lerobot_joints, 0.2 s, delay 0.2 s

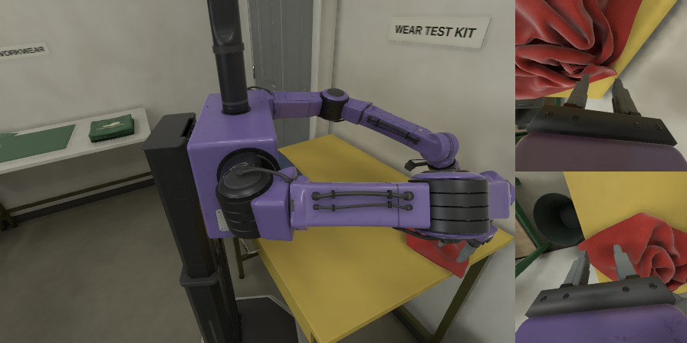R joints 98 19 55 67 -43 -74 39, 597 -126 896, -3 8 -100, -34 94 8, 45. L joints 86 11 78 58 -87 -74 22, 685 51 930, 41 1 -91, 73 59 34, 43. Torso joints 802. Base. Camera 89 -605 1502, 0 85 -53, 100 -4 -8
{"right_j1.pos": 98.1, "right_j2.pos": 19.1, "right_j3.pos": 54.7, "right_j4.pos": 66.8, "right_j5.pos": -42.7, "right_j6.pos": -73.5, "right_j7.pos": 38.5, "right_grip.pos": 48, "left_j1.pos": 86.2, "left_j2.pos": 10.5, "left_j3.pos": 78.0, "left_j4.pos": 58.4, "left_j5.pos": -86.5, "left_j6.pos": -73.8, "left_j7.pos": 22.2, "left_grip.pos": 46, "t1.pos": 802.2, "forward.pos": 0.0, "left.pos": 0.0, "turn_left.pos": 0.0}

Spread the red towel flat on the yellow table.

{"right_j1.pos": 98.2, "right_j2.pos": 19.1, "right_j3.pos": 54.7, "right_j4.pos": 66.8, "right_j5.pos": -42.7, "right_j6.pos": -73.5, "right_j7.pos": 38.5, "right_grip.pos": 48, "left_j1.pos": 86.0, "left_j2.pos": 8.3, "left_j3.pos": 77.2, "left_j4.pos": 54.0, "left_j5.pos": -90.8, "left_j6.pos": -66.9, "left_j7.pos": 29.6, "left_grip.pos": 51, "t1.pos": 802.2, "forward.pos": 0.0, "left.pos": 0.0, "turn_left.pos": 0.0}
